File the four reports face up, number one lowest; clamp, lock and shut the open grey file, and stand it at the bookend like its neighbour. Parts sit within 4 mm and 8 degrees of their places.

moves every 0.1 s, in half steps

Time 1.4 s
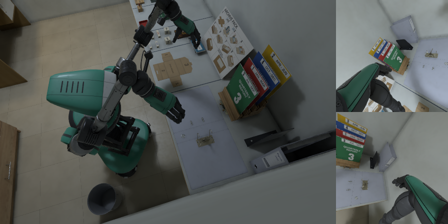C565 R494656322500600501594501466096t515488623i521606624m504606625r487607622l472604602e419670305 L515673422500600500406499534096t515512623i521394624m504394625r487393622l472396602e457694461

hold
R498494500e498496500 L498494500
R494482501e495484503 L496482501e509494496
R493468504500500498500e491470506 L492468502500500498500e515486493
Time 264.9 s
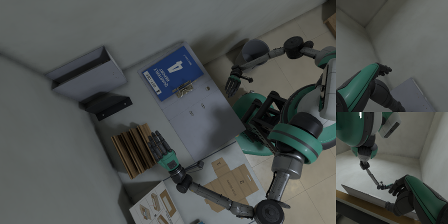C583 R592803313454500411499400500024t515527625i521566625m504566626r488567622l473569609e676781376 L493724251449532580518595473096t515512623i521395624m504394626r487393622l472395602e595708181

R500500502 L502498498e504512500
L502494498
hold
R502502498
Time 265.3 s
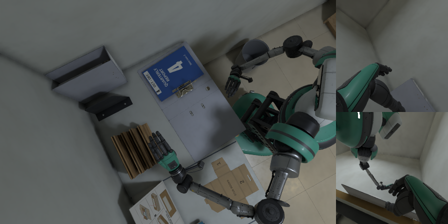C583 R592803313454500411500400500024t515527625i521566625m504566626r488567622l473569609e676783378 L494723251448531580517595474096t515512623i521395624m504394626r487393622l472395602e596710181

hold
R498502494
R498502484
R496504472e482496494
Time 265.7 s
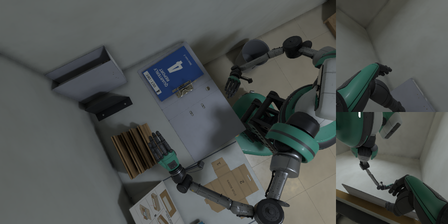C583 R592803312454500411500400500024t515527625i521566625m504566626r488567622l473569609e676783377 L493723251448531580517595474096t515512623i521395624m504394626r487393622l472395602e596710181

R492504462e472494492
R486502458e468494488
R482502456e466496486
R480500458e464494484
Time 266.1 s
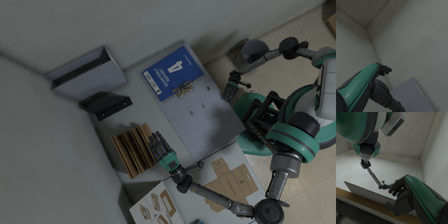C583 R589803303454500411500400500024t515527625i521566625m504566626r488567622l473569609e669782375 L493723251448531580517595474096t515512623i521395624m504394626r487393622l472395602e595710181

R480502460e468498480
R482500464
R486500472
R492500482
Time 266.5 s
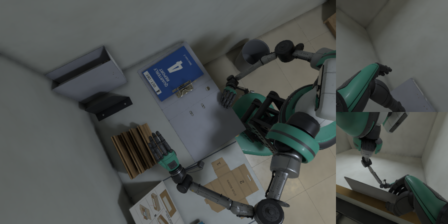C583 R585804296454500411500400500024t515527625i521566625m504566626r488567622l473569609e664782370 L493723251448531580517595474096t515512623i521395624m504394626r487393622l472395602e595710181

hold
hold
Rt500504500i500497500m500496500r500496500l500497500
Rt500506500i500495500m500494500r500494500l500495500
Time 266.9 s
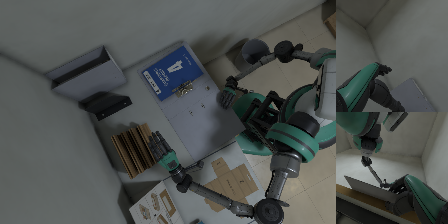C583 R585804295454500411500400500021t515529625i521565625m504564626r487565622l472568609e663782370 L493723251448531580517595474096t515512623i521395624m504394626r487393622l472395602e595710181

Rr500494500
Rt500506500i500495500m500494500r500494500l500495500
Rt500505500i500495500m500494500r500494500l500495500
Rt500505500i500495500m500494500r500494500
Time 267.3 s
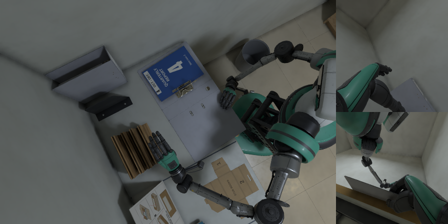C583 R585804295454500411500400500007t515536625i521558626m504557626r487558622l472561609e663782370 L493724251448531580517595474096t515512623i521395624m504394626r487393622l472395602e595710181

Rt500505500i500495500m500494500r500494499l500495500
Rt500505500i500495500m500494500r500494499l500495500
Rt500505500i500495500m500499499l500495500
Rt501513495i500494497m500495497r500498499l500493500
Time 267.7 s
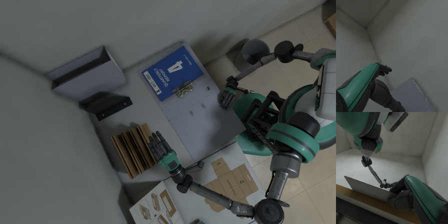C583 R585804295454500411500400500000t515539625i521554626m504554626r487553622l472556609e663782370 L493723251448531580517595474096t515512623i521395624m504394626r487393622l472395602e595710181

Rt504532483i499485492m501490494r501495498l500494500
R500500500t508546468i498476486m501485492r501493497
Rt509548465i498474485m501484491r502492496l501497499
R502498502498500498500t508547466m500484491l502496499
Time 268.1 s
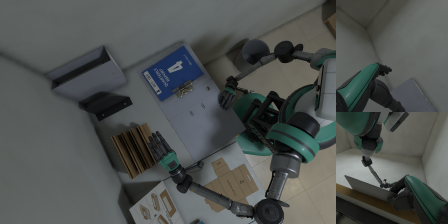C583 R584804295454500411500400500000t516542624i521553625m507553625r488553622l472552609e663782370 L493724251448531580517595474096t515512623i521395624m504394626r487393622l472395602e595710181

R502490502492498494500
R500482502484498490500
R498470504476500484500r500493497
R498462506470500478500
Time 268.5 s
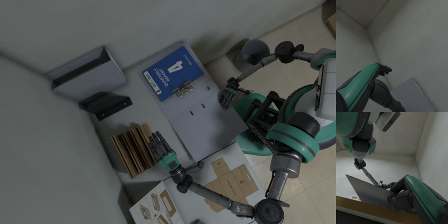C583 R584799295454492412492401513000t515542624i521553625m505553625r488552621l472551610e665783370 L493724251448531580517595474096t515512623i521395624m504394626r487393622l472395602e595710181

R496460508468500476500
R496462508466500478500
R494462510466500478500
R494460510468498478500
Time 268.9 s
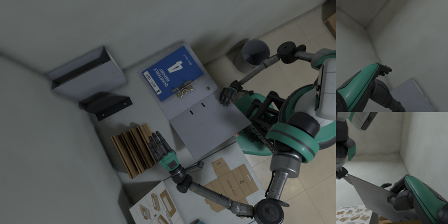C583 R583790298452479415477409535000t515542624i521553625m505553625r487552621l472550609e669785370 L493724251448531580517595474096t515512623i521395624m504394626r487393622l472395602e595710181

R494460512468498478500
R494460514466500480500
R490462516466500480500
R490462516468500478500
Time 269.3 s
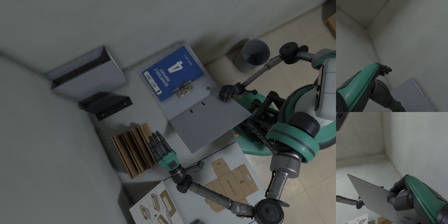C583 R580782302448467421465425555000t515542624i520553625m505553625r487552621l472550609e673787370 L493724251448531580517595474096t515512623i521395624m504394626r487393622l472395602e595710181

R488462520468500478500
R488464522466498478500e514504504
R486466524466498478500
R484466524468500480500
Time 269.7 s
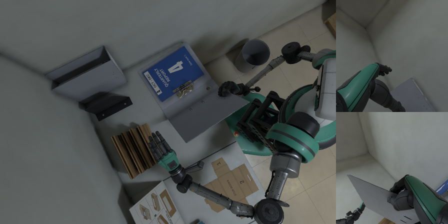C583 R577775307442458430454446571000t515542624i520553625m505553625r487552621l472550609e677788371 L493724251448531580517595474096t515512623i521395624m504394626r487393622l472395602e595710181

R484468526468500480500
R482470526468498478500
R482472528466498478500
R480472530466500478500m500485492r502493497l502497499
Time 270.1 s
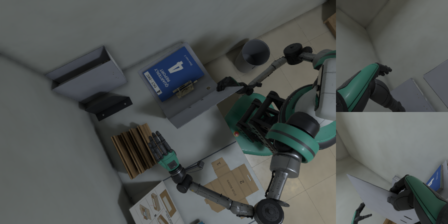C583 R572769314435452441448472580000t515542624i520553625m505553625r487552621l472551609e680790370 L493724251448531580517595474096t515512623i521395624m504394626r487393622l472395602e595710181

R480474532468500478500
R478474534468500480500
R478476536466500480500e506502498
R478480536466498480500
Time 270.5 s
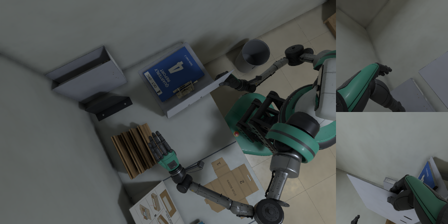C583 R567765322427450453446500584000t515542624i520553625m505553625r488552621l472550609e682791369 L493724251448531580517595474096t515512623i521395624m504394626r487393622l472395602e595710181

R476482538468498480500
R476486538468500478500
R474486538466500478500
R474488538466498480500
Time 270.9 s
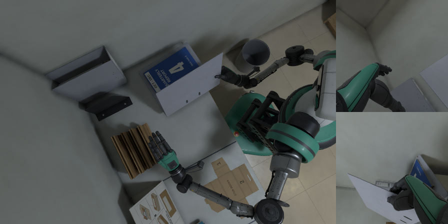C583 R561763331419452465448528581000t515542624i520553625m505553625r488552621l472550609e682791368 L493724251448531580517595474096t515512623i521395624m504394626r487393622l472395602e595710181

R474492538468498480500
R474496540468500480500
R474500538466500480500
R476504536466498478500e480474528
